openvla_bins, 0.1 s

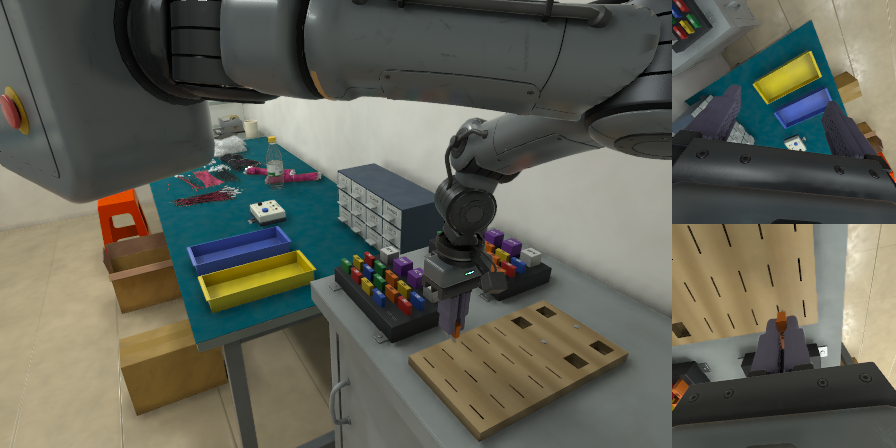R 187 158 685, 4 90 44, -89 22 -39, 9. L -248 -265 874, 3 90 44, -97 -7 23, 94. Base. Camera 550, -3 -90 -44

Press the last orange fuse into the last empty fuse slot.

117 121 140 128 128 128 0 128 128 128 128 128 128 255 128 128 128
